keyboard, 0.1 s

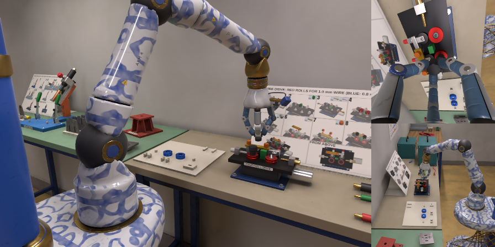R 229 246 787, 10 99 9, -97 12 -22, 20, tips 0 -17 146, 17 9 146, -16 10 146. Base. Camera 389, 0 26 97, 100 2 0

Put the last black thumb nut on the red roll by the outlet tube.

> d9 f7 s8 k1 q1 j2 x14
